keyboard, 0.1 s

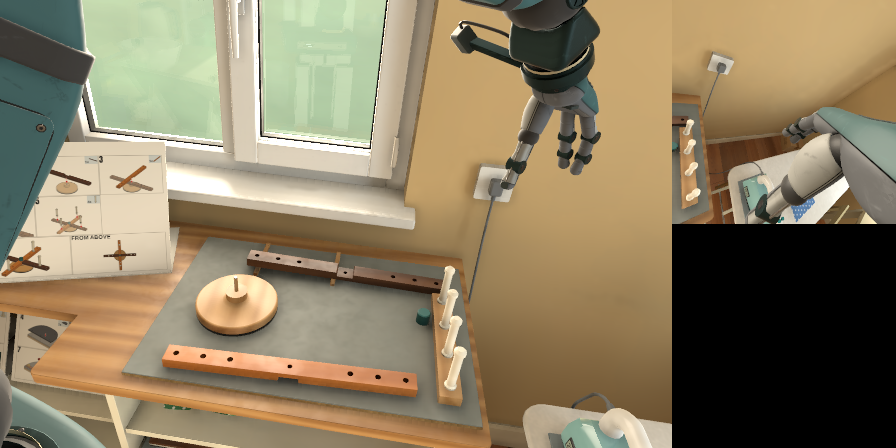R 269 236 516, 0 100 -1, 85 0 52, 96, tips 15 -12 123, 24 105 124, 6 106 125. Base. Camera 706, 4 54 84, 100 -7 0

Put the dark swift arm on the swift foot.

B 5 0 0.1
